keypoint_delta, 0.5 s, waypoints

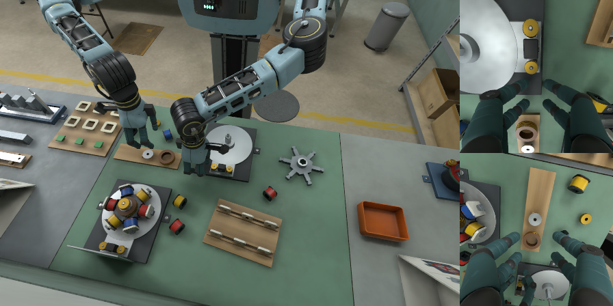R -241 532 390, 0 100 0, 1 0 100, 48, tips 19 -32 131, 19 32 131, -19 32 131, -19 -32 131. L -90 604 332, 0 100 1, -19 1 -98, 21, tips 18 18 131, 19 -19 131, -19 -19 131, -19 18 131. Base. Camera 647, 0 85 53, 100 0 0

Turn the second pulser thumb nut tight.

R503500499500500495500500504t500500500i500500500m500500500r500500500 L506500519498500494500501503t500501500i500501500m500500500r500500500 B500500500
